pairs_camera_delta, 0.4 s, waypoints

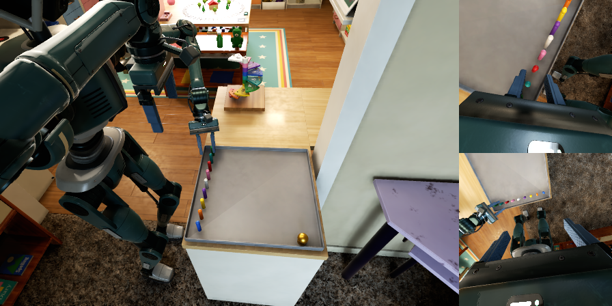R -142 -98 549, 4 68 74, -10 74 -67, 110. L -86 -10 973, 12 96 25, -98 15 -9, 38. Base. Camera 801, -4 -68 -74

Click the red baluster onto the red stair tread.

R: position x=+0 y=+0 z=+0 | L: position x=+3 y=+31 z=+11 grip=-10 | base forward=+0 left=+0 turn_left=+0.0
